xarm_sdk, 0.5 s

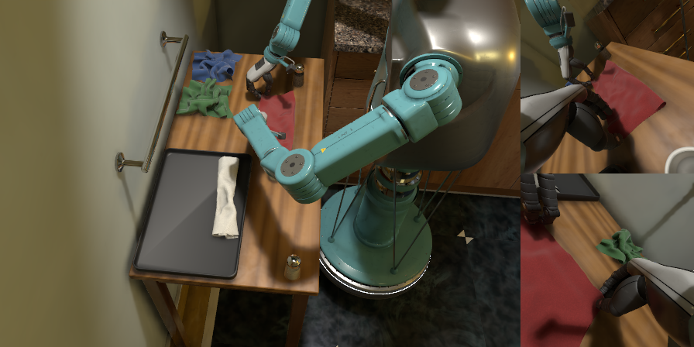R 474 -160 27, -17 -5 -98, 95 25 -18, 10, tips 15 35 125, 21 59 125, 4 60 125. L 446 50 35, -1 0 -100, -9 100 0, 40, tips 15 -19 124, 21 -75 126, 4 -75 125. Base. Camera 283 951 1107, 10 -58 -81, -98 -18 0
right.set_servo_cartesian([474.0, -160.0, 27.4, -169.9, 0.2, 104.6])
right.set_gripper_position(87)
right.move_thumb(15.3, 34.6, 124.7)
right.move_index(20.8, 59.3, 125.3)
right.move_middle(4.3, 59.5, 125.5)
left.set_servo_cartesian([445.7, 50.0, 35.0, 179.8, -0.4, -174.9])
left.set_gripper_position(357)
left.move_thumb(15.3, -19.2, 124.3)
left.move_index(21.3, -74.5, 125.5)
left.move_middle(3.8, -74.6, 125.3)
base.move(0.0, 0.0, 0.0)

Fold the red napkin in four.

right.set_servo_cartesian([477.0, -160.1, 59.2, -169.8, 0.3, 104.6])
right.set_gripper_position(214)
right.move_thumb(15.1, 27.5, 124.7)
right.move_index(21.1, 65.6, 125.5)
right.move_middle(4.2, 65.8, 125.5)
left.set_servo_cartesian([441.1, 48.8, 62.2, 179.8, -0.4, -174.9])
left.set_gripper_position(356)
left.move_thumb(15.6, -19.3, 124.3)
left.move_index(21.2, -74.6, 125.5)
